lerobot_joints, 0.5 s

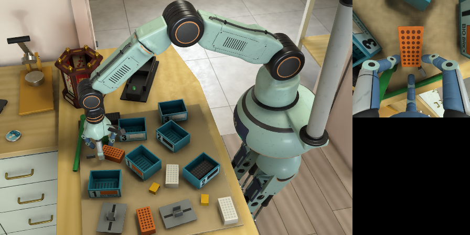R joints -4 53 74 -1 50 -24, 609 42 37, -1 0 -100, 88 48 -1, 53, tips 0 -35 147, 30 17 146, -30 17 146. Torso joints 316. Base. Camera 524 940 1046, -14 -70 -70, -98 19 1
{"j1.pos": -4.0, "j2.pos": 52.6, "j3.pos": 73.7, "j4.pos": -0.7, "j5.pos": 49.6, "j6.pos": -24.2, "grip.pos": 38, "thumb_x.pos": 0.0, "thumb_y.pos": -34.6, "thumb_z.pos": 146.7, "index_x.pos": 30.2, "index_y.pos": 17.0, "index_z.pos": 146.5, "middle_x.pos": -30.3, "middle_y.pos": 17.3, "middle_z.pos": 146.4, "t1.pos": 315.7, "forward.pos": 0.0, "left.pos": 0.0, "turn_left.pos": 0.0}

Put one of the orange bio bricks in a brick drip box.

{"j1.pos": -4.0, "j2.pos": 52.6, "j3.pos": 73.8, "j4.pos": -0.7, "j5.pos": 49.4, "j6.pos": -24.2, "grip.pos": 22, "thumb_x.pos": 0.0, "thumb_y.pos": -22.0, "thumb_z.pos": 146.7, "index_x.pos": 19.8, "index_y.pos": 10.8, "index_z.pos": 146.5, "middle_x.pos": -19.9, "middle_y.pos": 11.1, "middle_z.pos": 146.4, "t1.pos": 315.7, "forward.pos": 0.0, "left.pos": -0.1, "turn_left.pos": 0.0}
